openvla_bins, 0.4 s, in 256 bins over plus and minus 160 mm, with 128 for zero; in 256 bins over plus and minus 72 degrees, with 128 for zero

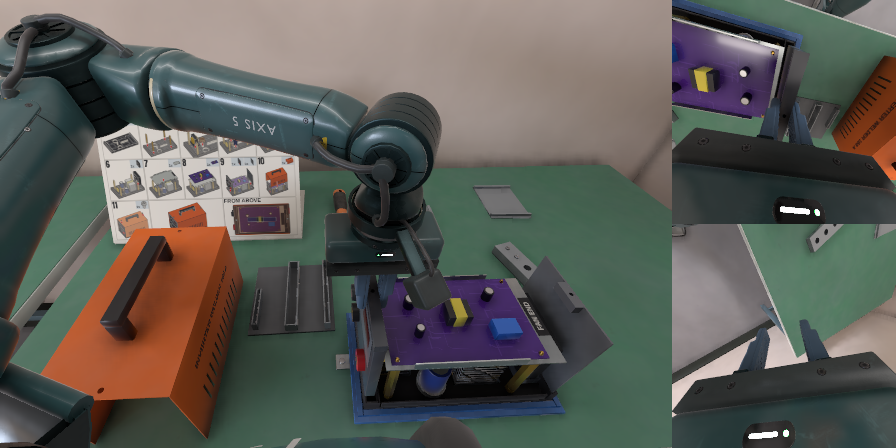R 476 135 191, 13 43 89, 6 -90 42, 43. L 44 89 384, -1 72 69, -100 3 -4, 14. Base. Head 17 41. Camera 1297, 0 -75 -66

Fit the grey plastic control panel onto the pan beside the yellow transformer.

128 128 128 128 128 128 101 130 134 132 129 128 128 1 128 128 128 128 128
